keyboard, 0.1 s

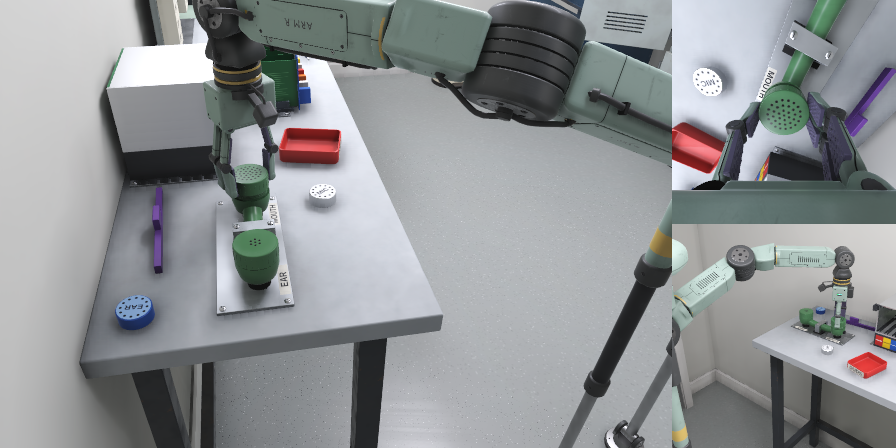R -130 432 702, 0 100 0, -82 0 -57, 57. Base. Camera 514, 0 60 80, 100 0 0

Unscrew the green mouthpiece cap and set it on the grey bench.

> d1 r8 x9
